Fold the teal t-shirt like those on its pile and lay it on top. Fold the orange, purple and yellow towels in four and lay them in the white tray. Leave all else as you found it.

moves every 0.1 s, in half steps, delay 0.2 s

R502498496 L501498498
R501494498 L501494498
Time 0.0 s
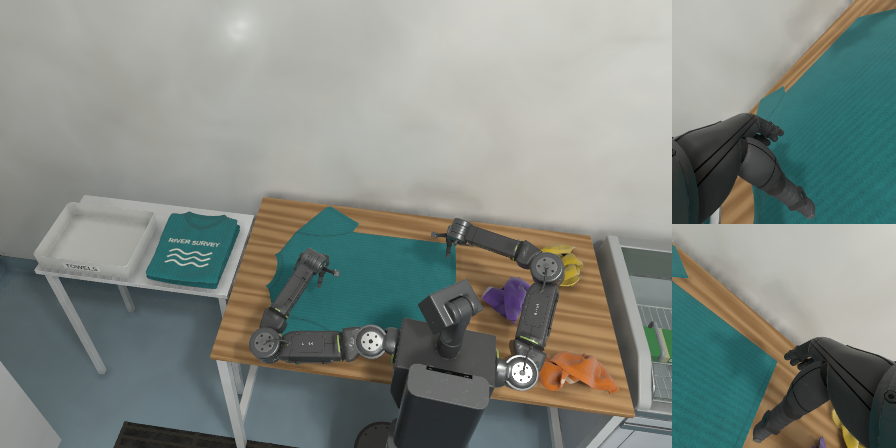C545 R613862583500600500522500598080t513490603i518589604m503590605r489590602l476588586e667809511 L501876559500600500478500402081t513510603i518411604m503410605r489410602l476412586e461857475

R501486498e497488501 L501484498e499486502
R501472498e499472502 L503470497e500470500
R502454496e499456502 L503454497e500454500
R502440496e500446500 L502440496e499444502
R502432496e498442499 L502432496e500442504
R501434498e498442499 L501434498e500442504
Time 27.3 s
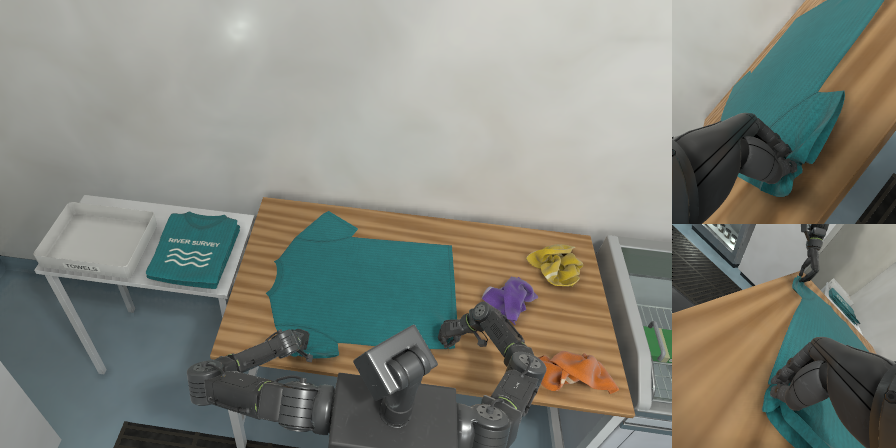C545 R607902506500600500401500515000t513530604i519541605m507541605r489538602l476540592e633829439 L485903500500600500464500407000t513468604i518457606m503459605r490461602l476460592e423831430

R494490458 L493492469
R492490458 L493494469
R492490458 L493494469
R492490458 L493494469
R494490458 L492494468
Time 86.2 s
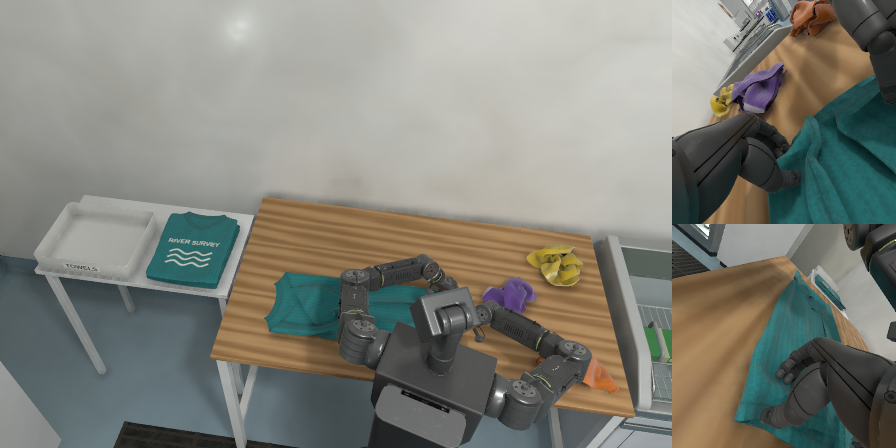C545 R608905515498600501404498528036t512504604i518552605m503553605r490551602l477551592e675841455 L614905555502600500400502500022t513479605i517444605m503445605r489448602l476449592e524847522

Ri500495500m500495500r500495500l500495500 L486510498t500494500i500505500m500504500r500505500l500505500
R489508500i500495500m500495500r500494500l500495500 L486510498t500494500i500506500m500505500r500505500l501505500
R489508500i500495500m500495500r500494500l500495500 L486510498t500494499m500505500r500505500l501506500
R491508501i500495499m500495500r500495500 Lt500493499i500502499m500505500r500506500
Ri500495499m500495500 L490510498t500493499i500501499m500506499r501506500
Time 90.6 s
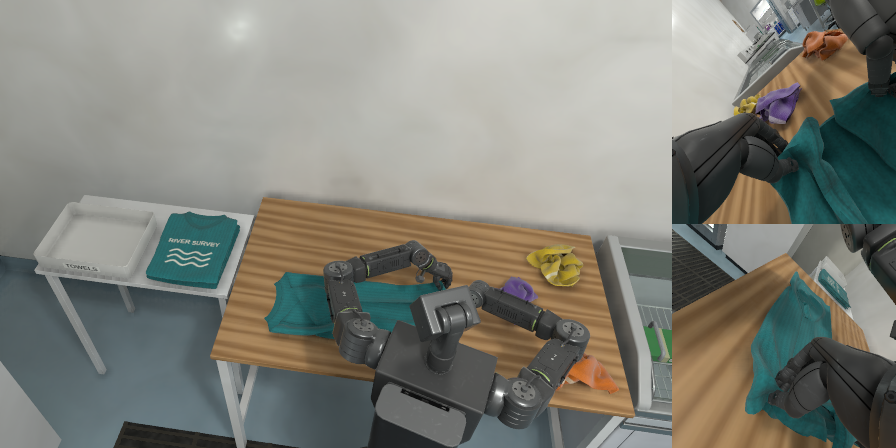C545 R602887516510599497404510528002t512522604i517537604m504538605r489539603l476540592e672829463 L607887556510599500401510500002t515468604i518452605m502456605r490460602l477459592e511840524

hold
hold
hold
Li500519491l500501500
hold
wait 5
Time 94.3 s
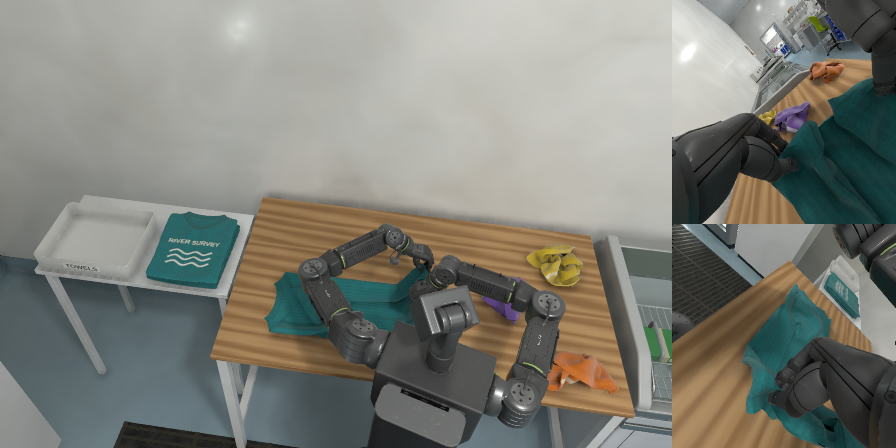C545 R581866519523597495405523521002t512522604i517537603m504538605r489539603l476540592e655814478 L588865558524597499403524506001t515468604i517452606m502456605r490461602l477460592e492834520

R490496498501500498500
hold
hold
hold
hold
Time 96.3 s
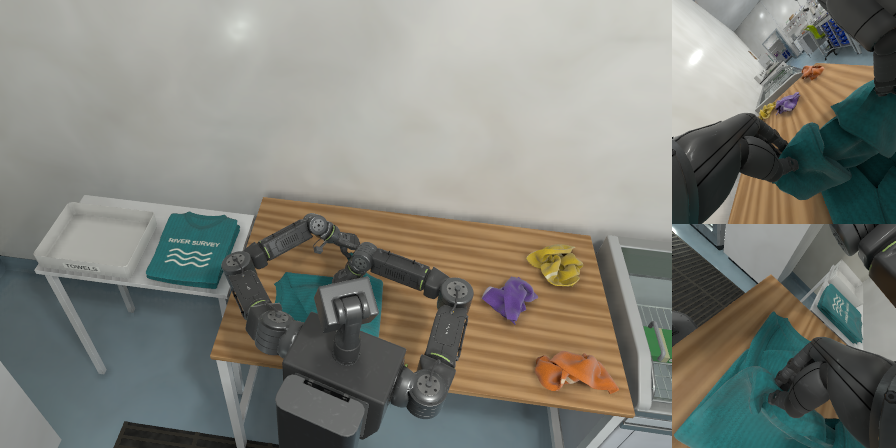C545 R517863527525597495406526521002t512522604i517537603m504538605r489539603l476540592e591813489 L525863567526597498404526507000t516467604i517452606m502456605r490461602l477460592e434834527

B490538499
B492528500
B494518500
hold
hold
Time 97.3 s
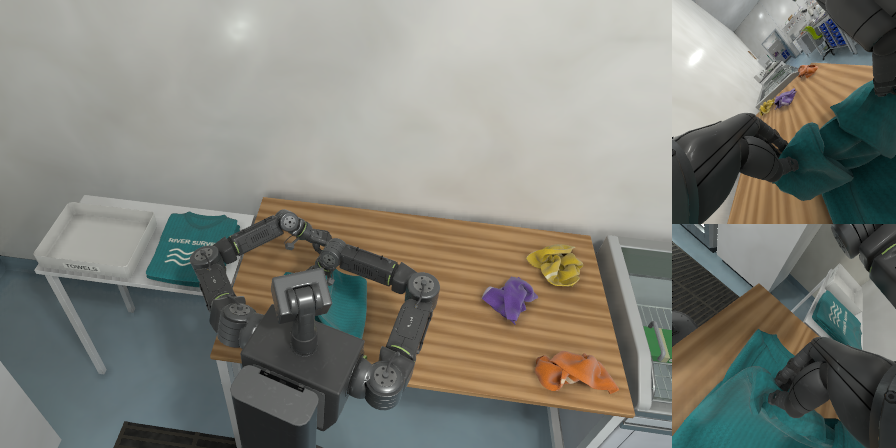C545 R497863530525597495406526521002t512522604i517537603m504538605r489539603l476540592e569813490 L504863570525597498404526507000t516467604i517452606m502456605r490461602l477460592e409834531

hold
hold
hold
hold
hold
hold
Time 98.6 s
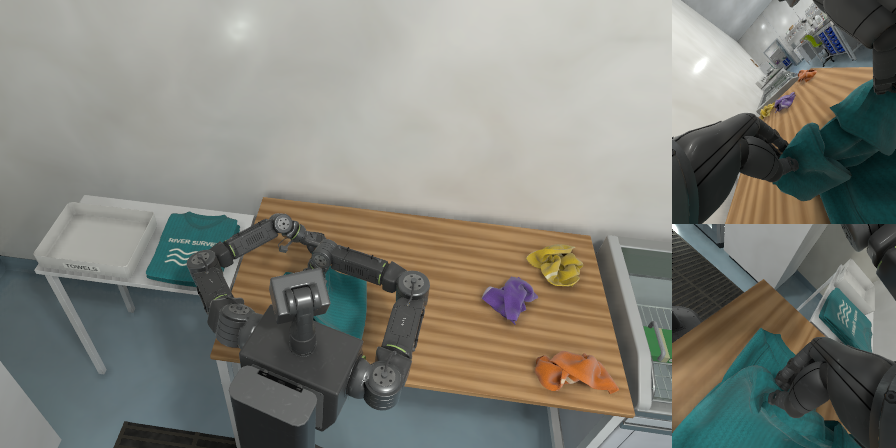C545 R492868531531595494407532517002t513522604i517537603m504538605r489539603l476540592e562814493 L500868571531595497406531510000t516467604i517452606m502456605r490461602l477460592e407838529

R468550504499492487500 L467550506498508488500
R469552502498492488500 L468552504498508490500
R469552502500492489500 L468554504498508490500
R469552502500492489500e458540502 L469554502498508490500
R470550500499492491500 L471550503498508490500
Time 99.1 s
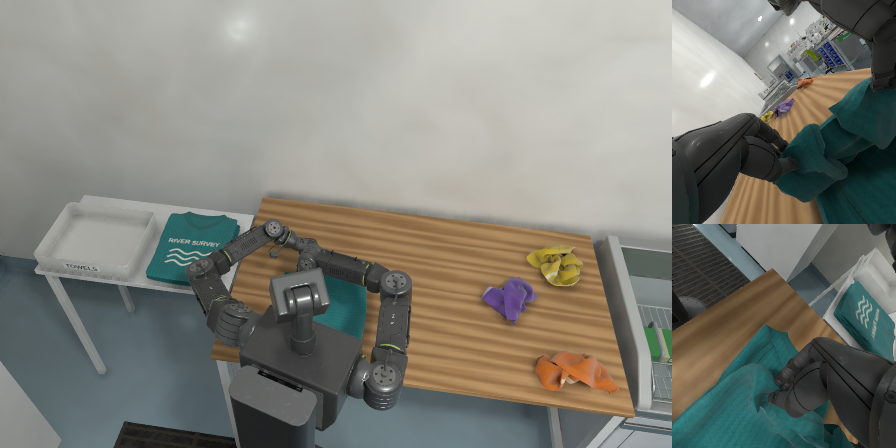C545 R486877533540592495409540511002t513522604i517537603m504538605r489539603l476540592e551818496 L494877573539592494410540515000t516467604i517452606m502456605r490461602l477460592e406844526

R478536500500494494500 L478536502499506493500
R487520499
hold
L497504497
hold
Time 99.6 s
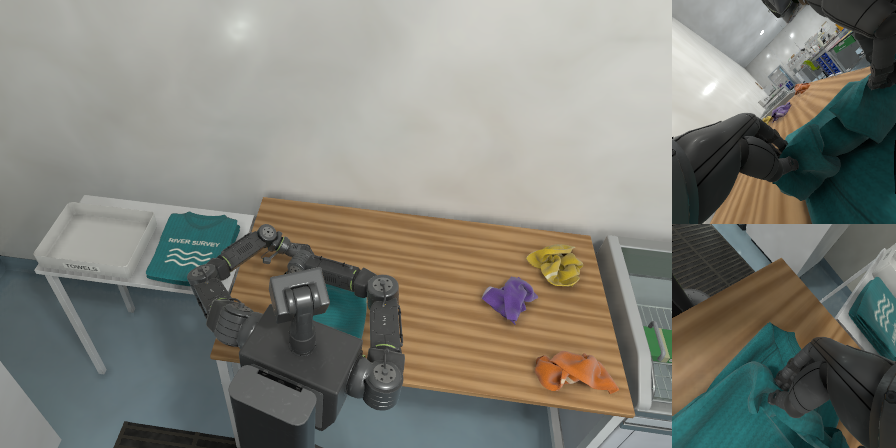C545 R481886533545589496411545507002t513522604i517537603m504538605r489539603l476540592e543824497 L490886574544589490413545519000t516467604i517452606m502456605r490461602l477460592e407848524

hold
hold
hold
hold
L499500497501500498500
hold
hold
L496502498
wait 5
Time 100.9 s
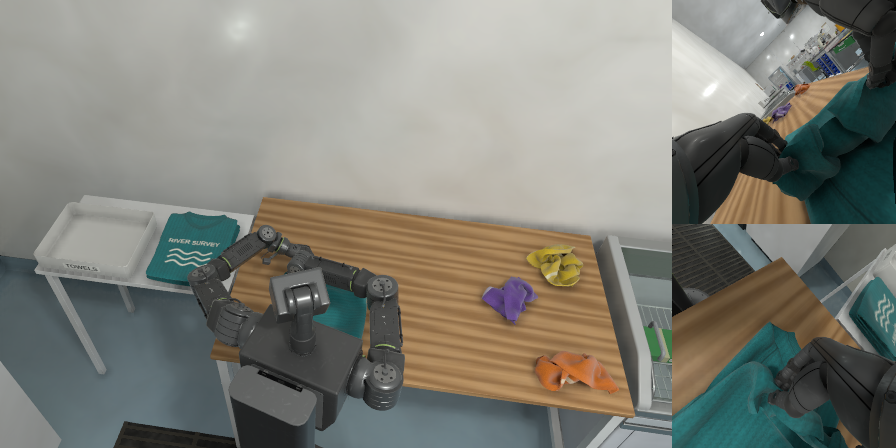C545 R481886533545589497411545507002t513522604i517537603m504538605r489539603l476540592e543824497 L490886573545589491413546519000t516467604i517452606m502456605r490461602l477460592e407848524

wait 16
R496512498500502500500 L496510498
R494522498499504502500 L494522500500498500500
R493530497501506503500 L491530501
R492532499500506504500e505534493 L488532502500496500500
R492534499500506504500e506540492 L489532500
R494534500500506504500e503540493 L489534500500496500500
R494534498500506504500 L491534501
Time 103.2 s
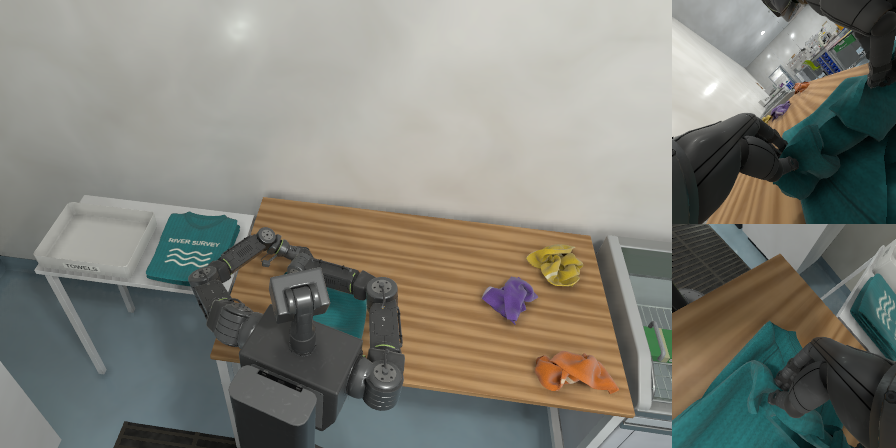C545 R481890533544590496411544509002t513522604i517537603m504538605r489539603l476540592e543827496 L489890574545589491413546518000t516467604i517452606m502456605r490461602l477460592e408850523

R494532498502506505500 L491532501e516506504
R494524498501504503500 L494522500500498500500
hold
L496506498
L496502498
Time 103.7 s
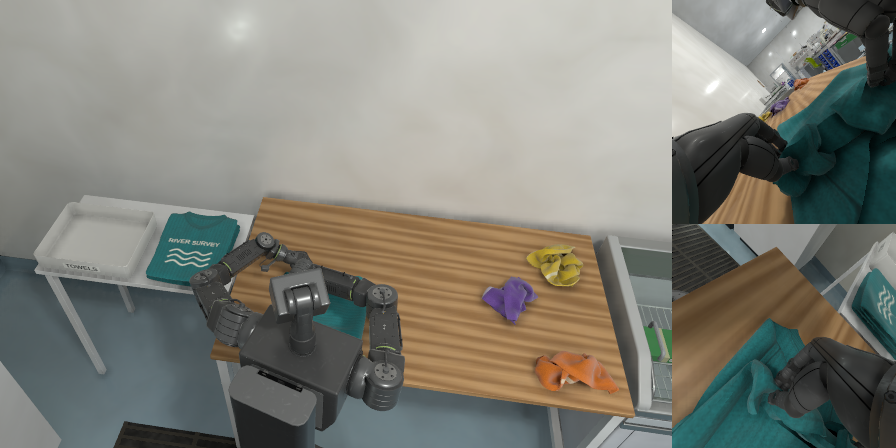C545 R480896533540591494410541513002t513522604i517537603m504538605r489539603l476540592e544833495 L487896574545589492413546517000t516467604i517452606m502456605r490461602l477460592e409852523

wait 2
Rt503530488 L496502498502500501500
R501498498501502507500t503526491i499491496m500497498r499504501l499504501e520514493 L499500497503500508500t500475487i499514494m502504497r499498500l499496501
R503498497504502517500t501507499i501512503m498516502r498518502l496516503e535530489 L503498497504498517500t498499498i500495500m501488501r498484503l496483503
R505496498503504523500t500483502i501531504m499534502r499531501l499533500 L505496498503498523500t497525501i501479501m500472501r499468502l499471501
R508498497505504524500t500475501i500535502m499536501r500532500l501530499 L505496498504498528500t497534500i501475500m500470500r499467500l500469498
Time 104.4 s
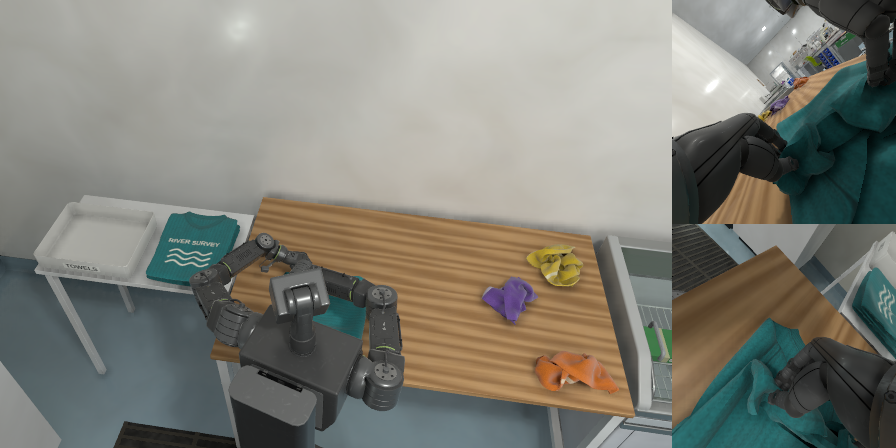C545 R480896533540592494409540513002t513523604i517537604m504538605r489539603l476541592e544834495 L487897574544590492412544517001t516467604i517452606m502456605r490461602l477459592e408852523

R508498497505504524500t500472500i500532499m500524499r501524498l503524496 L503496497504498528500t497535500i501476499m500476499r501477498
R505498498504504526500t500486499i500519498m500513498r502512498 L503496497506498528500t499518499i500485499l501487497
R505496498504504526500t500495499i500508497m500505498r501506498l502506498 L503496497506498528500t499505499i500493499r501494499l502493498
R506496496504504526500i500504498r501503499l501503499 L505496498506498528500
R508498497504504526500t500501500 L506496496506498528500t500499500
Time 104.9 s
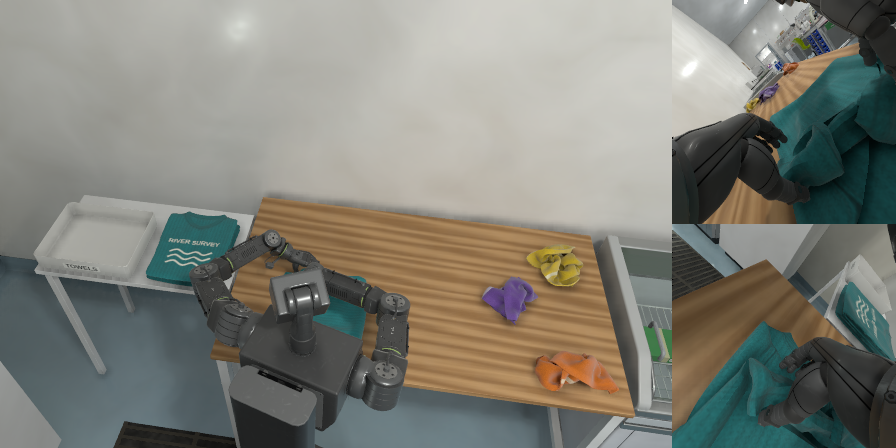C545 R481896533524597496404524517062t513500605i518574607m503575606r489576603l476577591e553840492 L488896574527596495405527516065t512501605i518423606m503423605r489425603l475424591e408847525

R506498496506504526500 L506496496504498528500
R505498498506504526500 L506496496504498526500
R506498496505504524500 L505496498504500526500
R507498499505504524500 L503496497506500528500
R508498497504504526500e536518476 L503496497506498528500
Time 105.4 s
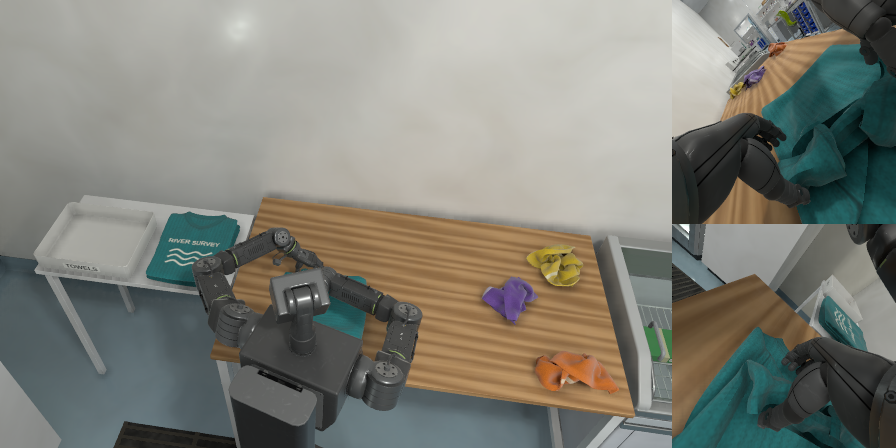C545 R482895533505600500402505520066t513500605i518578605m503578605r490579602l476580590e562845487 L489895574507600499401507516066t512500604i518421605m503421605r490421602l477421590e410842528

R508498497504504526500 L503496497506498528500
R506498496505502524500 L505496498504498526500
R503500497504502517500 L503498497503500519500
hold
hold
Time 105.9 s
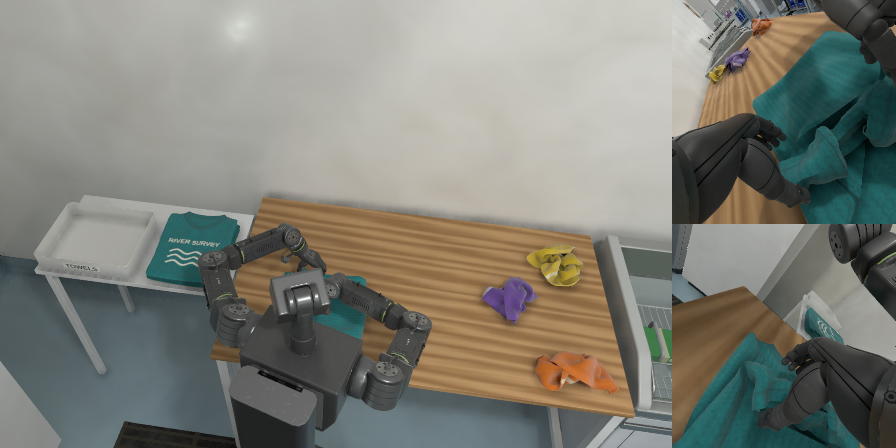C545 R483894533487599503403487522066t513500605i518578605m503578605r490579602l476580590e569849482 L490894574488599502402488515066t512500604i518421605m503421605r490421602l477421590e415839532

hold
hold
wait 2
R502506501499508502500 L499508493500496500500
R505510504501516503500 L501514487500492500500
R508514508501524503500 L501518483500490500500
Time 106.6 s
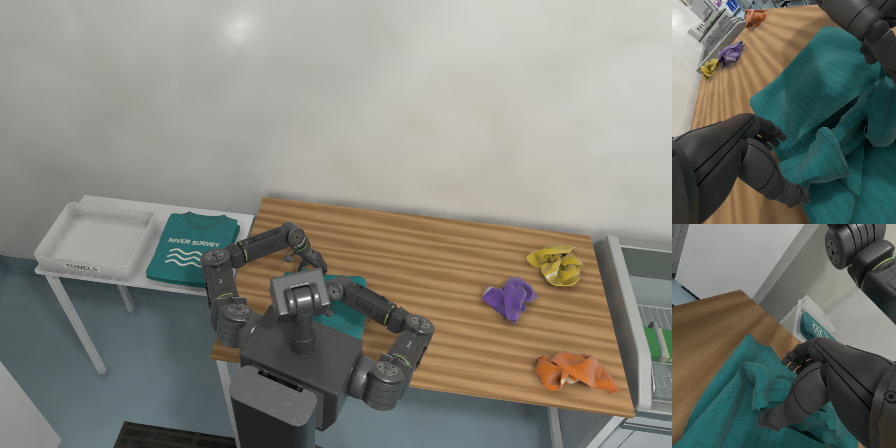C545 R483894533483598504404483523066t513500605i518578605m503578605r490579602l476580590e570851481 L490894574483599503403483515066t512500604i518421605m503421605r490421602l477421590e416838532

R510514508503526503500 L501518481500490500500
R510516508503526503500 L500520478500490500500e502500501
R508516508501524503500 L500520480500492500500
R495512507501518503500 L490514487500494500500
R482508506 L479508493
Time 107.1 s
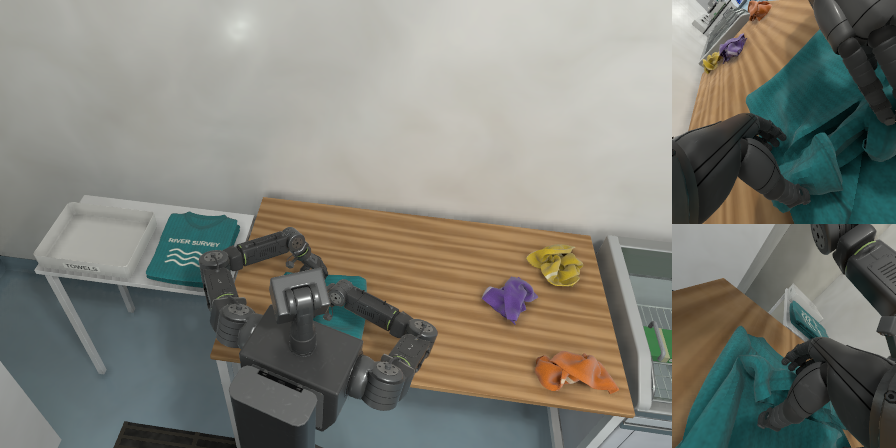C545 R485896535482598508410480538066t513500605i518578605m503578605r490579602l476580590e572853478 L491897571483598502402483508066t512500604i518421605m503421605r490421602l477421590e415839531

R472504504 L470504500
R468504504 L467504501
R466502503 L466502503
R466502503e479494515 L467502501
R466502503 L467502501
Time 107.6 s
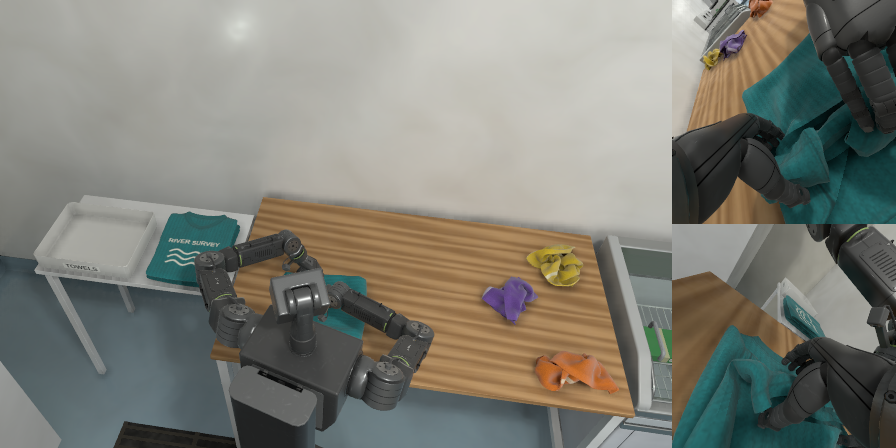C545 R482898536481598509412479543066t513500605i518578605m503578605r490579602l476580590e570854479 L487898570483598501402483506066t512500604i518421605m503421605r490421602l477421590e411839530

R466502503 L466502503
R466502503 L466502503
R466504503 L464502502
R466504503 L464504502
R466502503 L467504501
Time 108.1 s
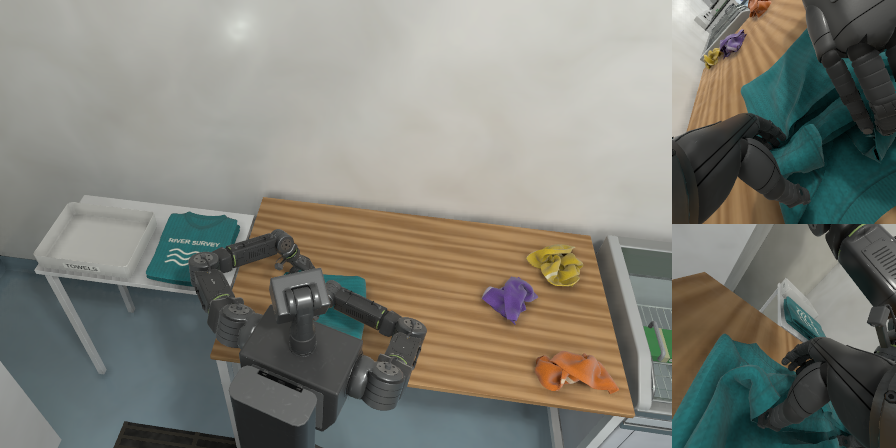C545 R476898537481598509412479543066t513500605i518578605m503578605r490579602l476580590e565854481 L480899571483598501402483506066t512500604i518421605m503421605r490421602l477421590e407838529

R466502503 L466504503
R466502503 L467502501
R466504503500502500500 L466502503
R465504505500504500500 L464504502
R465504505500506500500 L464504502
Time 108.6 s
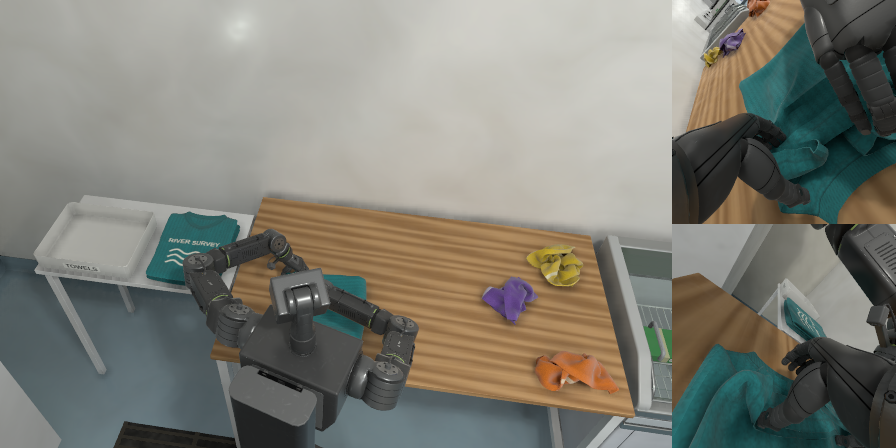C545 R469898538481598509412479543066t513500605i518578605m503578605r490579602l476580590e559855483 L474899571483598501402483506066t512500604i518421605m503421605r490421602l477421590e403837527

R465504505500506500500 L464506502
R465504505500506500500 L464504502
R465506505500506500500 L464504502
R465506505500506500500 L464504502
R466506503501508498500 L464506502
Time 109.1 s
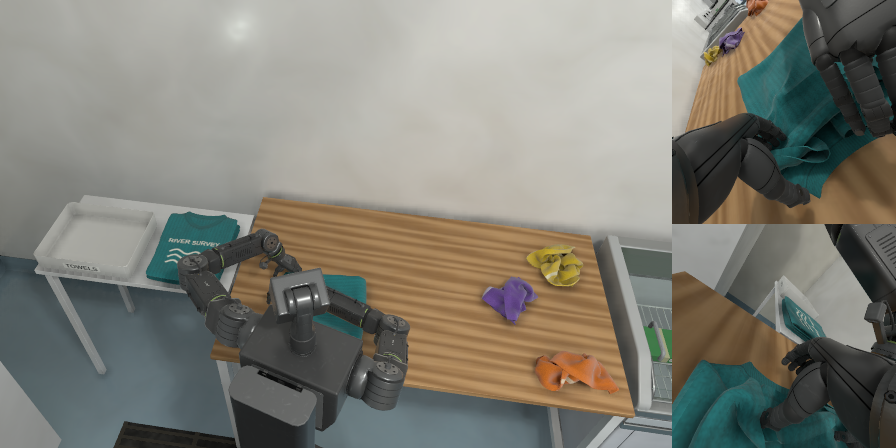C545 R463899540482598509414479547066t513500605i518578605m503578605r490579602l476580590e553856485 L467899572483598501402483506066t512500604i518421605m503421605r490421602l477421590e400837524

R466504503 L464506502
R465504505503506499500 L465506501
R465504505502506501500 L464504502
R467502506500508500500 L467502501
R474488504500508500500 L473486502
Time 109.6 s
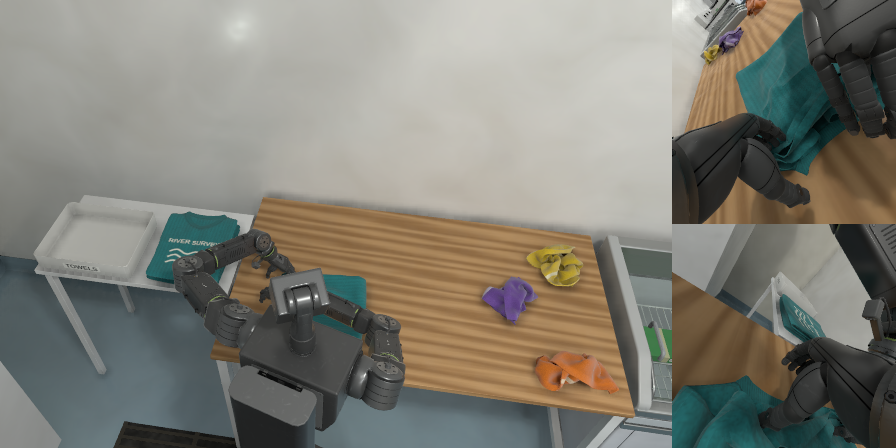C545 R456899541482598511416479550066t513500605i518578605m503578605r490579602l476580590e546856485 L460900573483598501402483506066t512500604i518421605m503421605r490421602l477421590e396836522

R483472504499508497500 L478470500
R488458502499508497500 L485456500
R491452501497508497500e499470517 L487450501
R491450501497508497500e502458522 L487450501
R491452501497508497500e504450526 L487452499
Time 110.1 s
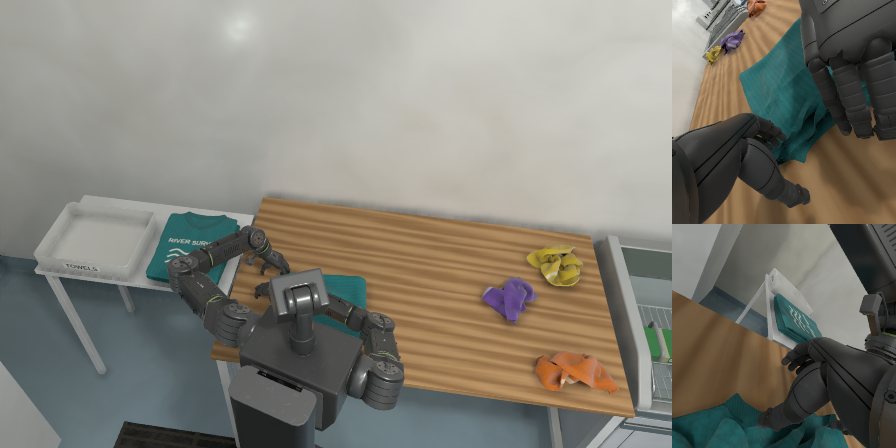C545 R452895542484598511419480555066t513500605i518578605m503578605r490579602l476580590e541855486 L456895573483598501402483506066t512500604i518421605m503421605r490421602l477421590e393834521

R493466501e504460521 L490466498
L494482500
R496494498
hold
hold
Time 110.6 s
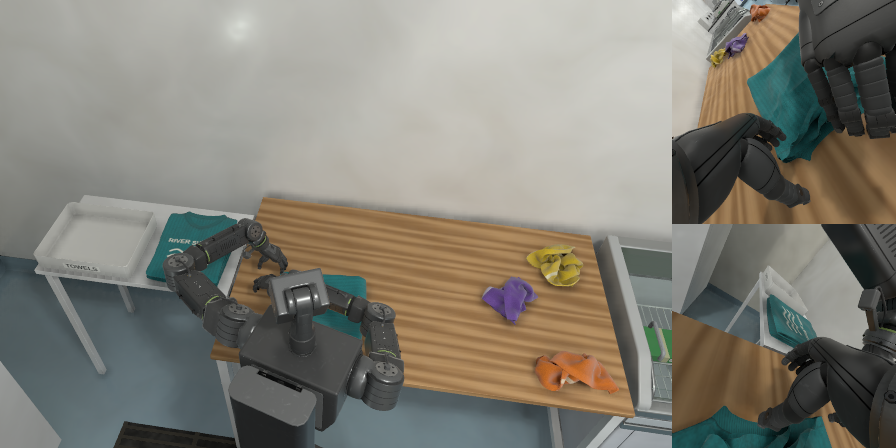C545 R451887543486598510421482558066t513500605i518578605m503578605r490579602l476580590e542848490 L454888574483598501402483506066t512500604i518421605m503421605r490421602l477421590e391831520

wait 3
R499504497
L498502499
hold
hold
R520504500502498501500 L516496513e528500522
R542508502504496502500 L536490528
R561510504503494503500 L550484540
R569510505503494503500 L558482544
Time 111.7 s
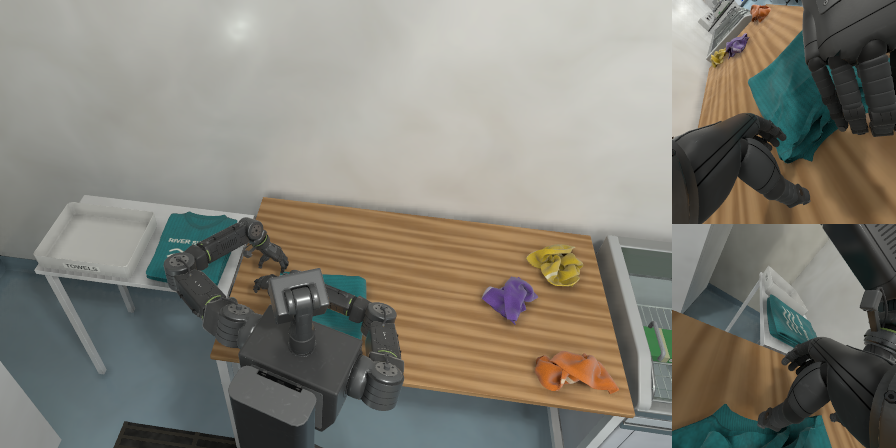C545 R453887543485598510421482558066t513500605i518578605m503578605r490579602l476580590e542848490 L456887575483598501402483506066t512500604i518421605m503421605r490421602l477421590e392831521

R569510505502494505500 L558480544
R568510504504494506500 L558480544
R568508504504494506500 L558480544
R563510505503494503500 L555482545501498498500
R544516503 L546488545500494494500
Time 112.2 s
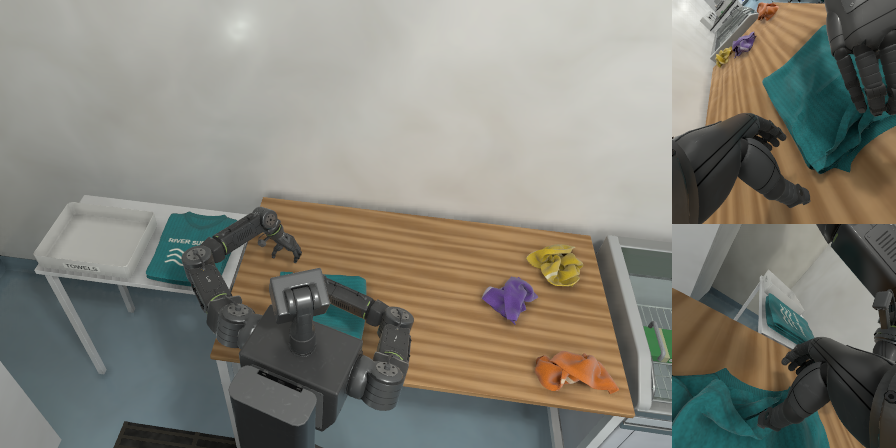C545 R467889544481597512419478554066t513500605i518578605m503578605r490579602l476580590e555850487 L468883584483598501402483506066t512500604i518421605m503421605r490421602l477421590e404832529

R523522503 L535496545503488488500
R504526502 L528502546502484484500
R496528500500500500500 L524504547502482484500
R493528501 L523506549502480484500
R493528501 L524506547502480484500
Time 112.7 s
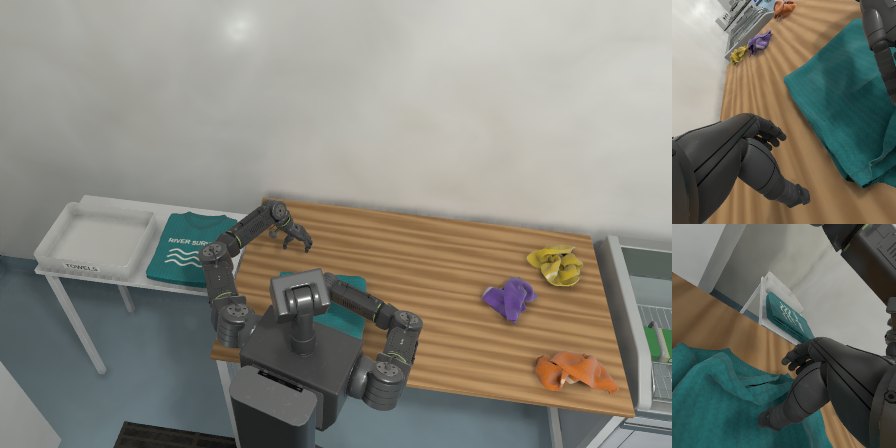C545 R474893545480597513418476552066t513500605i518578605m503578605r490579602l476580590e562851485 L477881594489599500401489500066t512500604i518421605m503421605r490421602l477421590e416833534

R494528500 L524506547501480481500
R491528501 L522506542501482483500
R484522502 L514504530501486487500
R475514503
R469508502
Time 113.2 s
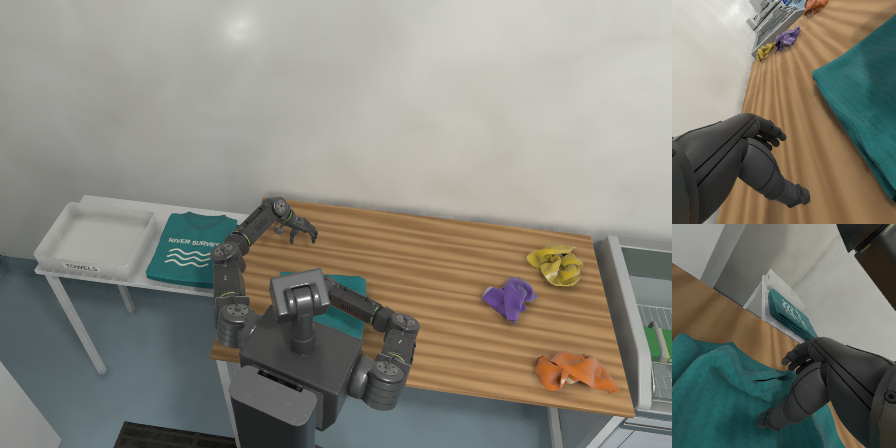C545 R473898546479597513418476552066t513500605i518578605m503578605r490579602l476580590e560853484 L483882604501600499401500486066t512500604i518421605m503421605r490421602l477421590e425834536

R465504501
R464504502
R464504502
R464504502e472492510
R464504502
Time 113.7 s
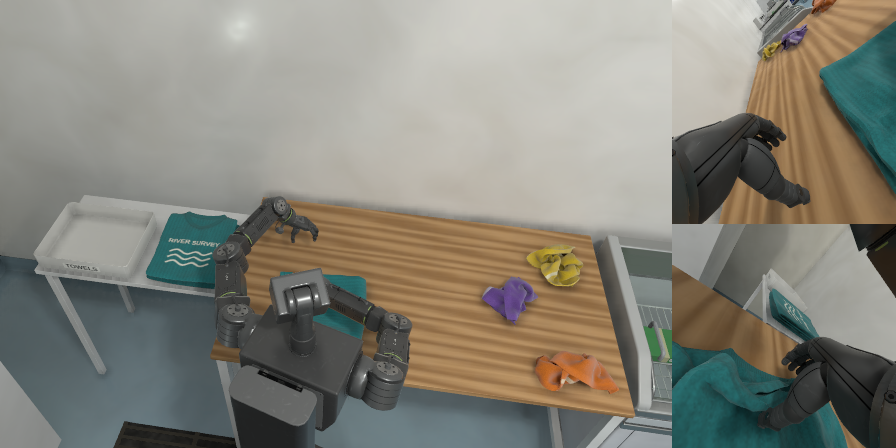C545 R467899547479597513418476552066t513500605i518578605m503578605r490579602l476580590e554854485 L483882606502600500401502484066t512500604i518421605m503421605r490421602l477421590e427835536

R466504503
R466504503
R466504503
R464504502
R464504502
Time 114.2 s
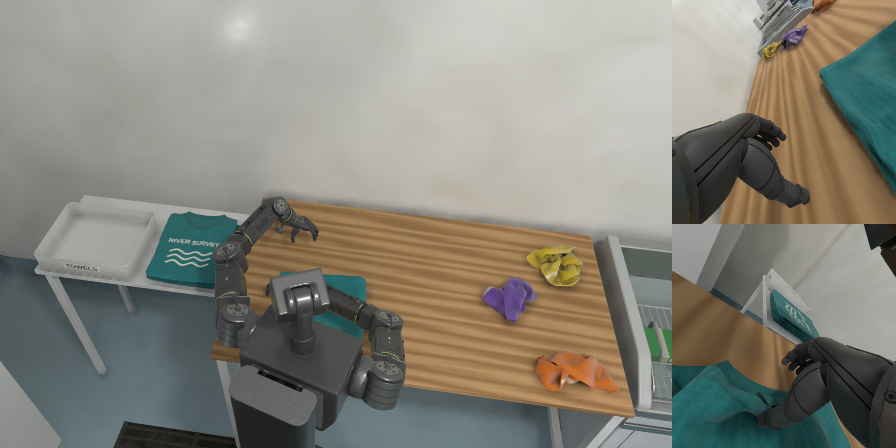C545 R461900548480597513418476552066t513500605i518578605m503578605r490579602l476580590e548853487 L483882606502600500401502484066t512500604i518421605m503421605r490421602l477421590e427835536

R464504502
R464504502
R466502503 L500502496
R473484502 L503504488
R485464500 L508508482
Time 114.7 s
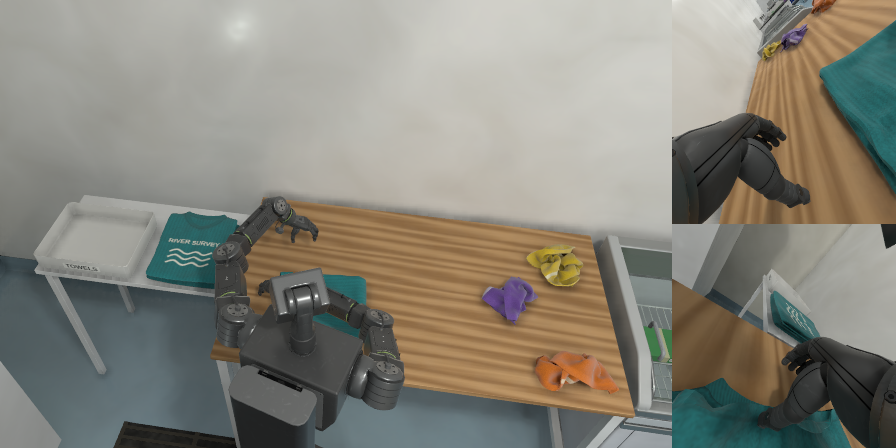C545 R454900549479597513418476552066t513500605i518578605m503578605r490579602l476580590e541853488 L483882606502600500401502484066t512500604i518421605m503421605r490421602l477421590e427835536

R492448499 L510510476
R497442497 L513510473e498502499
R497440497 L513510473e498498499
R497442497 L512510472e498502499
R496458498 L507508479
